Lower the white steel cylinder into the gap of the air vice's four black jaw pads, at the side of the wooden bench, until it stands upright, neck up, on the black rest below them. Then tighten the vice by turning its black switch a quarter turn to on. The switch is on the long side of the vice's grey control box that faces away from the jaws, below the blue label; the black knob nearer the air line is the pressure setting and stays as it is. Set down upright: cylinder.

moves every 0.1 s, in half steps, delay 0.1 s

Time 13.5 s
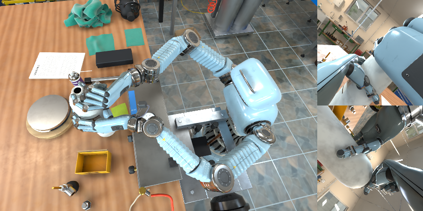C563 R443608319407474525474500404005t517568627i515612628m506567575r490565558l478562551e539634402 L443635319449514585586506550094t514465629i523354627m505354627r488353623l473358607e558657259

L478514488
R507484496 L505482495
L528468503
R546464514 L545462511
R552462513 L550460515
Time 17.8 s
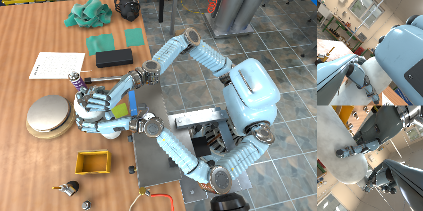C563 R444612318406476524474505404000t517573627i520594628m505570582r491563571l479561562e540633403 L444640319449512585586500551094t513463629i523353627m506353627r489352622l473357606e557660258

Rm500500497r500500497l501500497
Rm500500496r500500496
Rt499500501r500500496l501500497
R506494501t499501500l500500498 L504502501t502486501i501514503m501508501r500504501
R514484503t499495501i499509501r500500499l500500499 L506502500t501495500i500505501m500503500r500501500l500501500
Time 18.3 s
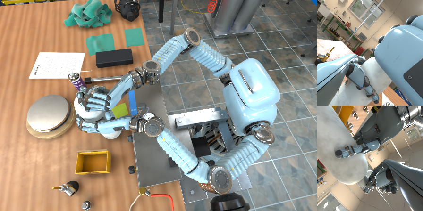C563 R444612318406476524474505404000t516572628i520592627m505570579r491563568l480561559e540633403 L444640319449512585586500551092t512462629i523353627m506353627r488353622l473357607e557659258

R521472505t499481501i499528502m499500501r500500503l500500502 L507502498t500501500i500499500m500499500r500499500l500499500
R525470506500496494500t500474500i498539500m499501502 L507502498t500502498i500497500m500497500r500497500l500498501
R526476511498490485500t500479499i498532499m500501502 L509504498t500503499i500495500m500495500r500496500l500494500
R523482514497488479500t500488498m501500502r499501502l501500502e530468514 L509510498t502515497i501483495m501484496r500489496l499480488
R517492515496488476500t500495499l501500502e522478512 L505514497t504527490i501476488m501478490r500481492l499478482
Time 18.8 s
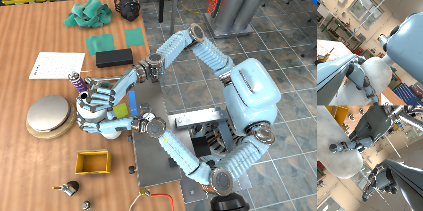C563 R449607319404481521478505403033t516550628i518628628m504571580r491563570l479561560e544627405 L447639319449511585586501551102t511468627i523350627m505350627r488350622l473354607e558660256

R514494512496486476500m501499501r500500502e511492513 L503516495t505528488i501483491m501483491r500482492l499485487
R516494512496486474500r500500501e499506512 L507512498t504516491i501493495
R517492513496486474500i499500500m501499500 L509508498t501505497i501501500
R518496511496486476500m501499500 L507504498499500498500t500501499
R516496512496486476500 L504496493492502498500t499500500
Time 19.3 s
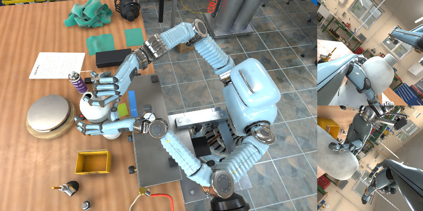C563 R453607322400504509491505401039t516546628i517633628m506570581r491563572l480561562e546626408 L448641318449511585586501551108t517491619i525329618m506329618r488329613l472333591e559661254

R515494514496486476500 L503488486483506496500
R516494512496486476500 L503482478477510494500
R514494510498486477500 L505476472473510493500
R512496509497490479500 L505474470470510495500e524450496
R511496507498492483500 L506474475470512495500e516458500
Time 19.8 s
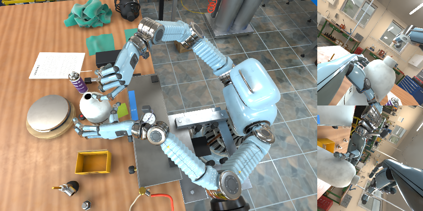C563 R458607325404526495506502400039t516546628i516633628m506569582r491563572l480561562e543630407 L449639314455527585589505545108t516491619i525330618m506329618r488329613l472333591e563654253

R507496506e500494492 L506476477474510496500e510474502
R504498501499498498500 L504482483481506495500
L502492490488502497500
hold
hold
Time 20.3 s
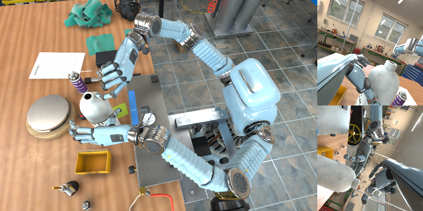C563 R459607325407534490511500401039t516546628i516633628m506569582r491563572l480561562e543629406 L450635308463546581592510537108t516491619i525330618m507329618r488329613l472333591e565647253

hold
hold
hold
R500498500 L500500500
R500500500
Re501496504 Le502494500
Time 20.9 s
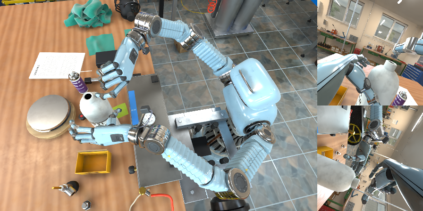C563 R459607326406534490510500401039t516546628i516633628m506569582r491563572l480561562e543629406 L450635308463546581592510537108t516491619i525330618m507329618r488329613l472333591e565647253

L502500500
Re502490507 Le504490501
R498504500e504488509 Le506486501
Re506486510 Le506484501
R501502502e504488509 L500502500e506486501
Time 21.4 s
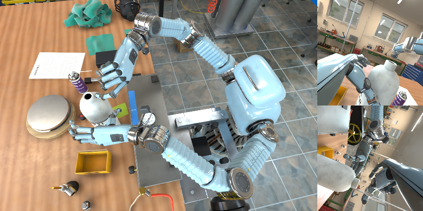C563 R459607325406534490510500401039t516546628i516633628m506569582r491563572l480561562e544627407 L450635308463546581592510537108t516491619i525330618m507329618r488329613l472333591e566644254

Re506486510 Le506482501
Re506482510 Le508480502
Re506480510 Le508478502
Re506478510 Le507478504
Re506478510 Le507478504
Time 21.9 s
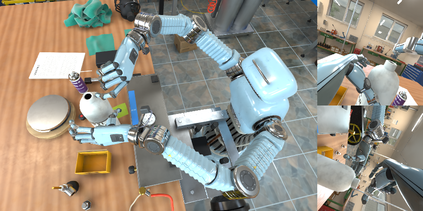C563 R459607326406534490510500401039t516546628i516633628m506569582r491563572l480561562e545623410 L450635308463546581592510537108t516491619i525330618m507329618r488329613l472333591e568639254

R500502500e508478508 Le509476504
Re506480508 Le507478504
Re506480508 Le507478506
Re507478506 L502498500e507476506
Re505480505 Le505482505
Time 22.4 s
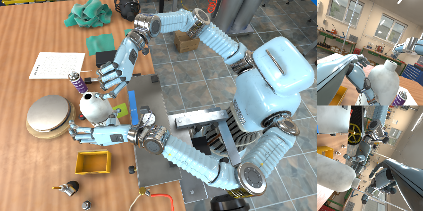C563 R459607326406534490510500401039t516546628i516633628m506569582r491563572l480561562e547616412 L450635308463546581592510537108t516491619i525330618m507329618r488329613l472333591e570633256

Re505480505 Le506480508
Re507476506 Le506476508
Re507478506 Le506478508
R502500500e505478505 L502500500e504478509
Re507476504 Le506478510
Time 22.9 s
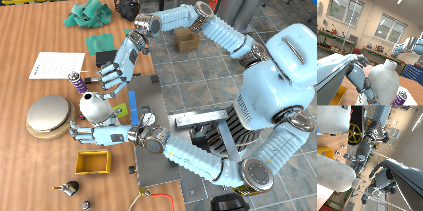C563 R459607326406534490510500401039t516546628i516633628m506569582r491563572l480561562e549610414 L450635308463546581592510537108t516491619i525330618m507329618r488329613l472333591e572627258

Re505476503 Le503478511
Re506478501 Le503478511
Re504482501 L500500500e503482511
Re504482501 Le503482511
R502496500e506480501 Le503480511
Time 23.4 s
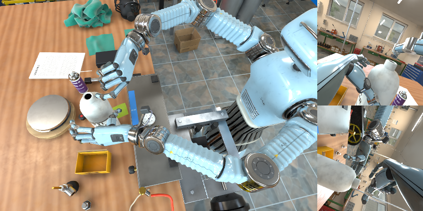C563 R459607326406534490510500401039t516546628i516633628m506569582r491563572l480561562e551604415 L450635308463546581592510537108t516491619i525330618m507329618r488329613l472333591e573621260

Re504482501 Le503484511
Re504482501 L500498500e503482513
Re504482501 Le503480513
Re504486501 L502496500e501484511
R502498500e502490500 Le502490509
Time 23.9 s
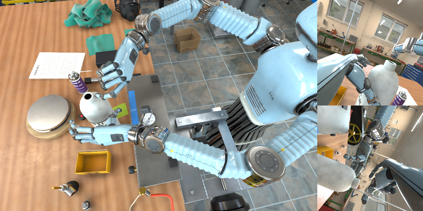C563 R459607326406534490510500401039t516546628i516633628m506569582r491563572l480561562e552599415 L451635308463546581592510537108t516491619i525330618m507329618r488329613l472333591e574615264

Re502490500 Le502490509
hold
Re502494500 Le501492504
L500498498
R502494500e502494500 Le501494502
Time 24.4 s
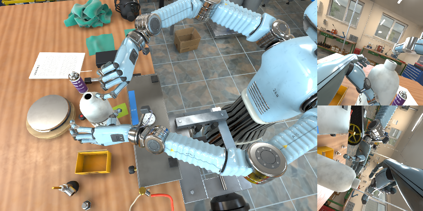C563 R459607326406534490510500401039t516546628i516633628m506569582r491563572l480561562e552597415 L450635308463546581592510537108t516491619i525330618m507329618r488329613l472333591e574613266

Re500498500
R500496500
hold
hold
hold
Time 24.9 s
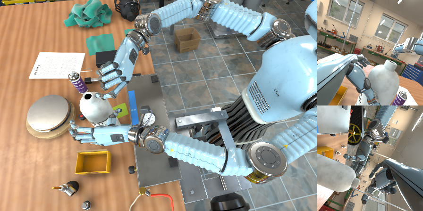C563 R459607326406534490510500401039t516546628i516633628m506569582r491563572l480561562e552597415 L450635308463546581592510537108t516491619i525330618m507329618r488329613l472333591e575613266

R490506491500504500500t500505500i500495500 L498504516t500497502i500505504m500505504r500505504l500503504
R476518480500506500500 L493510527500496500500
R466526471500506500500t500505500i500495500 L490516533t500497501i500505503m500505503r500505503
R462526470500508500500t500501500i500499500 L490516531502496500500t500495503i500505503m500506503r500505503l500504504
R468524478t500502500i500497500m501499497r500500497l500500498 L494516532t500495502i500504502m500502501l500503504
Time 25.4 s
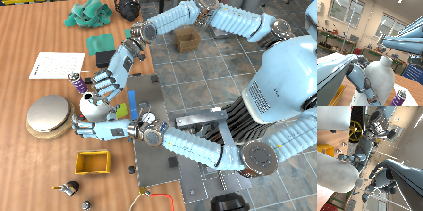C563 R453611321406534494506500400032t516550628i517628628m506569582r491563572l480561562e550599408 L449637314461546580592510539108t516488621i525335622m506334621r488334617l472336595e573618269

R477524486i500499500m501500499r500500499l501500500 L495514528t500497502m500503502
R487524495t500502500i500497500m500499497r500500497l501500498 L498508518t500495501i500504502m500503501
R494520499t499501500i499500500m500500501r500500502l501500501 Lt500501499i499500500m500501500
R500510500 Lt500497501i500504502m500502501
Ri500501500r500500502 Lt500502500i500498499m500499500
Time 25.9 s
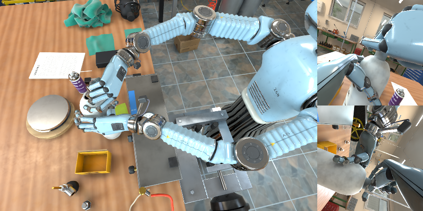C563 R448618318406534495505500400029t517552628i516626628m507569581r491563571l480560561e548605400 L448640319461546580591510540108t516483623i525340624m506339623r488338619l472341600e572623273

Lt500501500
hold
Rt500505500i500495500 Lt500499502i500505503m500505503r500505503l500506506
Lt500496503i500505503m500505503
Ri500495500 Lt500495503m500505503r500505503
Rt499504500i500495500 Lt500495501i500505501m500505501r500505501l500504502
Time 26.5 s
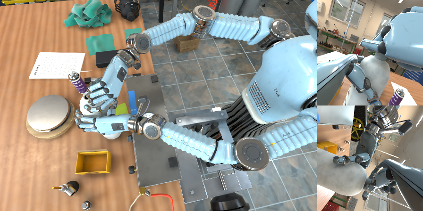C563 R448618318406534495505500400025t517555628i516622628m507570582r491563572l480560562e548606400 L448640319461545580591510539108t516481626i525343626m506343626r488342622l473347605e572623273

Rt499504500i500495500 Li500505501m500505501r500505500l500505500
Rt499504499i500495500 Li500506501m500505501r500505500
Ri500495500 Lt500496499i500506500m500506500r500505500
Rt499503499i500495500 Lt500495500i500505500m500505500r500505500l499502498
Rt499505500i500495500 Lt500495500i500505500m500505500r500505500l500504500
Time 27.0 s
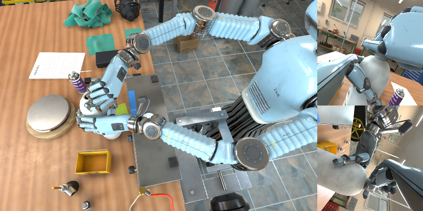C563 R448618318406534495505500400017t517559627i516615628m507570582r491563572l480560562e548606400 L448640319461545580591510539106t517474626i525351627m506351627r489349622l473353606e572623273

Rt499505499i500499500 Lt499496502i500505500m500505500r500505500l500505500
Ri500501500 Lt499496502i500505500m500505500r500505500l500505500
Rt499499500i500499500 Lt500497500i500499500m500505500r500505500l500504500
Rt499506500i501488498m500498498r500500498l500500499 Lt500494499i500499500m500500501r500505500l500504500
Rt500514498i503477495m500499496r500499496l501500497 Lt500495499i500501500m500501500r500501500l500499500
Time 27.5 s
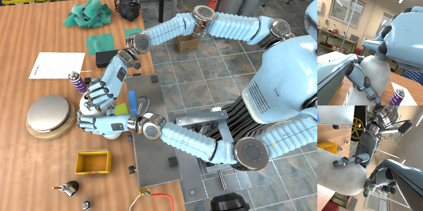C563 R448618318406534495505500400014t517561627i516614628m507570582r491563572l480560562e548606400 L448640318461546580591510539100t516471628i525354627m506356627r489356622l473361606e572623273

Rt500523496i504472492m500499496l501500496 L500498500t501487503i500509502m500505501r500502501
Ri504475493m500499496r500500496 Lt501480504i499518503m500511500r500505502
Rt501524495i505473492m501499496r500500496l501500497 Lt501474504i499523504m500513501r500506502
Rr499500496l501500497 Lt500476502m500513501
Ri504472492m501499496r499500496l500500497
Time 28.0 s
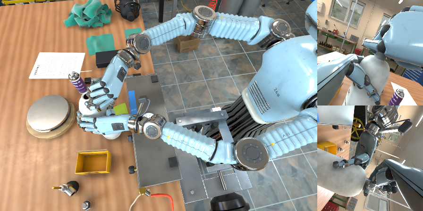C563 R448618318406534495505500400008t517565627i518610627m507570580r491562566l480561558e548606400 L448640319460545580591510540096t516466629i525353627m506353627r488354622l473359606e572623273

Rr499500496l500500497 Li499523503m500514501
Lt501479501
R500496502r500500496l500500497 L500494498
R498492501 L500492498500500500500
R498490501r500501498l500501497 L500486498
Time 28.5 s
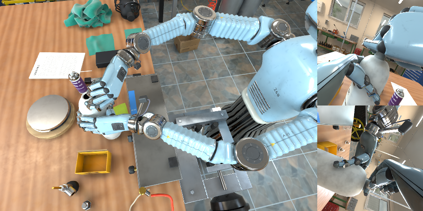C563 R448618318406534495505500400008t517565627i516610627m507569580r491562561l479561553e548606400 L448640319461545580591510539098t515467628i525352626m506353627r488353622l473359606e572623273

R500486500r499502498 L500480498501500502500
R502482500 L502476499
R504478501 L505470497503500505500i500522503r501506501
R506472501r500502499l501501499 L506464500
R508470500 L508462500
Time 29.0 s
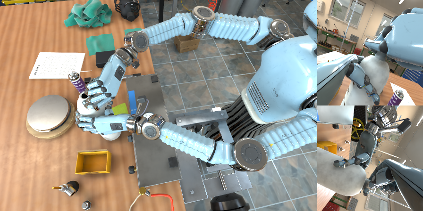C563 R447617318406535495505501400008t518565627i516609627m507569579r490563558l478562551e548605399 L447639318460544581591510539097t514466628i524352626m505353627r488353622l473359606e572623273

R508470500 L509462504m501514501r501505501
R508468502t498522495m500499496 L508458502
R508468502 L508458500
R508470500 L509460498
R506474500 L509464498
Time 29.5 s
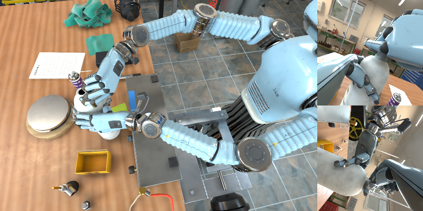C563 R447610318406535495505500400007t518565627i516609627m507568578r491564558l478563550e549602398 L447632319460543581591510539097t514465628i524351626m505352627r488352622l473359606e572619272

R506476501m501499496 L506466500
R508480502 L506472500
R508484502 L508474500
R508488502 L508478500
hold
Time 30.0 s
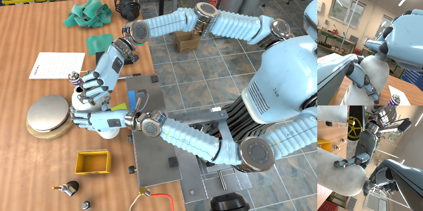C563 R447607318406535495505500400007t518565627i516609627m507568578r491564558l478563550e549600396 L447629318460543581591510539096t514464628i524351626m505352627r488352622l473359606e572617272

hold
R512490503e502488507 L512482503
R519490507 L519482505
R527488509 L527480507
R531490510 L531482508
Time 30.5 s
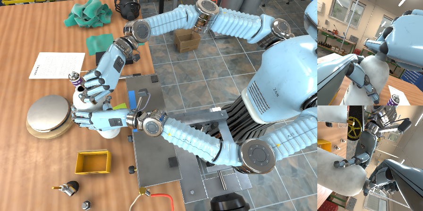C563 R449607319406534495505500400007t518565627i516609627m507568578r491564558l478563550e550598399 L449628319460543581591510539096t514464628i524351626m505352627r488352622l473359606e572617271

R531488510 L531480508
R531488510 L531480508
R527490509 L527480507
R521490507 L521482505
R514492503 L514482501
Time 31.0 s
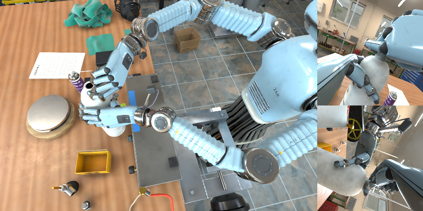C563 R455606321406534495505500400007t518565627i516609627m507568578r491564558l478563550e551595408 L455628321460543581591510540096t514464628i524351626m505352627r488352622l473359606e575621266

hold
L508482500
R508492502
hold
R510484500e498500500 L510474500
R510470500e499504498 L510462500e503500505
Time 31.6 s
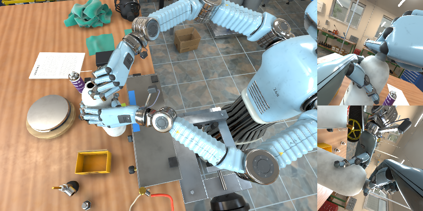C563 R455606321406534495505500400007t518565627i516609627m507568578r491564558l478563550e552594409 L455628321460543581591510539096t514464628i524351626m505352627r488352622l473359606e575621265

R510456500e500502494 L510448500e505500514
R510448502e500496490 L510440500497500503500e506486518
R510440502e501488486 L510432500e506474518
R510436502e502482482 L510428500e504470517
R508442500t497522495m501499496e504478483 L508434500e502470515
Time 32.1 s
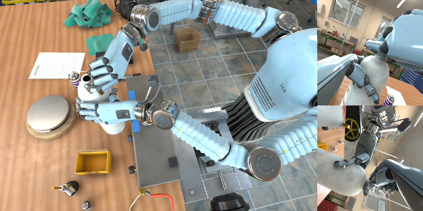C563 R456595321406535495505500400007t518565627i516609627m507568578r491564558l478563550e552594406 L456617321460544581591511539096t514464628i524351626m505352627r488352622l473359606e576618269

R506456500e503478486 L506446500e503472513
R506462500e505478489 L508454500e503474511
R508456500e505474489 L508448500e503470511
R510452502e505472489 L510444500e503466511
R510456502e505472489 L510448500e503466511
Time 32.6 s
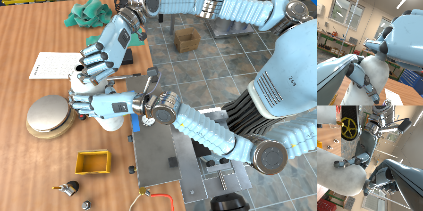C563 R455584321406535495505500400007t517565627i516609627m507567577r491564558l478563550e553588402 L455606321460543581591510539096t514464628i524351626m505352627r488352622l473359606e577611273

R506456501e505470487 L508448500e503466511
R506454500e505468487 L507446498e503466511
R508456500e505468489 L509446498e503466511
R510454500e505468487 L510446500e503466511
R508454502e505468487 L510446500e503466511
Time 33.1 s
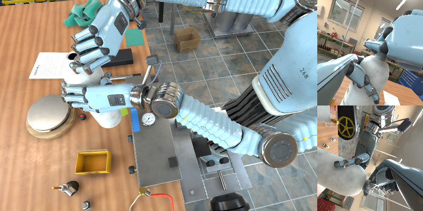C563 R455574321406534495505500400007t517565627i516609627m507567577r491564558l478563550e554579399 L455596321460543581591510539096t514464628i524351626m505352627r488352622l473359606e578602277

R508452500e503466486 L508444500e503464513
R508454502e505464487 L508444500e502464515
R508458502e505468487 L508450500e502468515
R508468502e503478488 L508460500e502476515
R506480500e503492488 L508472500e500494515
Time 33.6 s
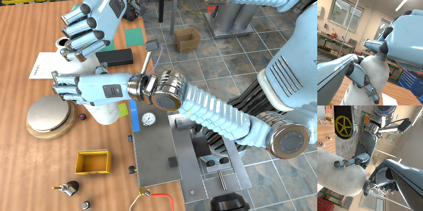C563 R455564321406535495505500400007t517565627i516609627m507567577r491564558l478563550e555571395 L455585321460543581591510539096t514464628i524351626m505352627r488352622l473359606e579593281

hold
hold
hold
L510478500499500504500
hold
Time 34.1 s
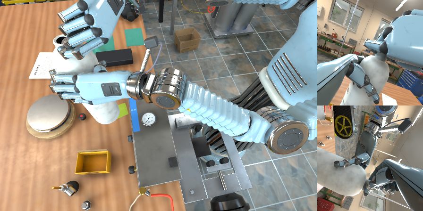C563 R455563321406535495505500400007t517565627i516609627m507567577r491564558l478563550e555570394 L455585321460544581591510539096t514464628i524351626m505352627r488352622l473359606e579593283

R512492501 L513482499
R518494500500502500500 L519486497
R525496498500502498500 L526488496
R532498496501502496500 L532488494499502504500
R539500493501502494500 L539492491499504504500
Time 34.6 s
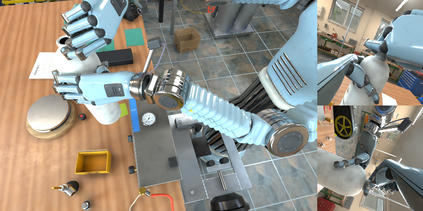C563 R457563321407536496504500400007t517565627i516609627m507567577r491564558l478563550e555572396 L457585321460543581591510539096t514464628i524351626m505352627r488352622l473359606e580595282

R543504492500504494500 L544496490498504501500
R550504490500504494500 L550496488498504501500
R557504487500502492500 L557498485
R565504485500502490500 L566496483499504504500
R570504483501502488500 L573496481
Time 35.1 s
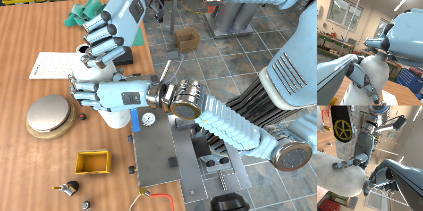C563 R467567318409542499501500400007t517565627i516609627m507567577r491564558l478563550e556576402 L467588318462543582592510537096t514464628i524351626m505352628r488352622l473359606e587604274

R575504482501502488500 L577496480500504502500
R577504480501502488500 L580498479
R579504481501502486500 L580498479498504501500
R579504481501502486500 L580498479
R580504479500502485500 L580498477499504504500e559520455
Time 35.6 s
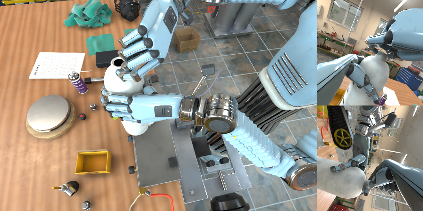C563 R486570312415553501499500400006t517565627i516609627m507567577r491564558l478563550e556579406 L486592312464543583593510535096t514464628i524351626m505352628r488352622l473359606e600615263

R580506479500502485500 L580498477499506504500e561516453
R578506478501502486500 L580498477e562514458
R575506480501502486500 L581496479500504502500e564510460
R575506482500502485500 L579496481e565506461
R574506483500502485500 L577496482499506504500
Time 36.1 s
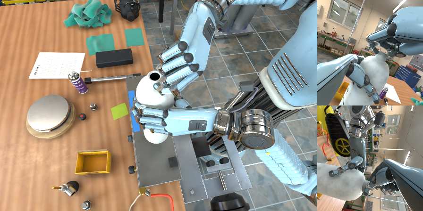C563 R507573306423563503496500400005t517566627i516608627m507567577r491564558l478563550e556580404 L507596306465543583594510534096t514464628i524351626m505352627r488352622l473359606e617621253

R569508486501502486500 L574496485497508503500
R566506490501504488500 L571496489497508503500
R565506494501506488500 L568494492499510504500
R565504498501506488500 L565492496499510504500
R563504497499506487500 L565492496499510504500
